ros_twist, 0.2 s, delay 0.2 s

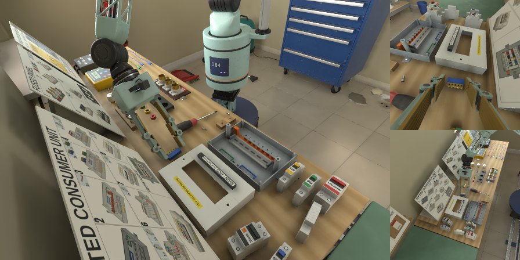R 905 136 31, 22 61 -76, 94 -34 -1, 60. Base. Camera 1275 465 534, -63 -39 -67, -44 89 -10

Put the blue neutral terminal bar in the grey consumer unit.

twist: {linear: {x: -0.002, y: -0.002, z: 0.002}, angular: {x: 0.06, y: -0.04, z: 0.00}}
gripper: {position: 0.060}
cmd_vel: {linear: {x: 0.000, y: 0.000}, angular: {z: 0.00}}
